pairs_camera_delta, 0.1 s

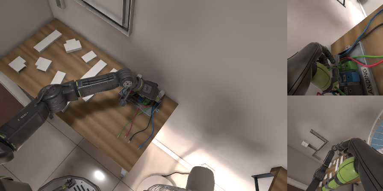R -38 340 570, -68 -69 25, 73 -58 37, 96, tips 15 -12 123, 21 106 124, 4 106 125, -13 107 122, -28 104 102. L 30 6 1105, 5 16 98, -94 -31 10, 3, tips 17 -35 105, 18 -62 107, 6 -43 72, -10 -41 62, -21 -39 58. Base. Camera 1043, 11 -41 -90

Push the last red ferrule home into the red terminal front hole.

R: position x=+2 y=-1 z=+1 | L: position x=-6 y=+3 z=-19 rotation rx=-0.8 ry=-0.7 rz=+0.5 grip=+9 thumb thumb_x=+0 thumb_y=+8 thumb_z=+3 index index_x=+0 index_y=-2 index_z=+0 middle middle_x=+0 middle_y=+0 middle_z=+2 ring ring_x=+0 ring_y=+2 ring_z=+3 little little_x=+0 little_y=+0 little_z=+1 | base forward=+0 left=+0 turn_left=+0.0
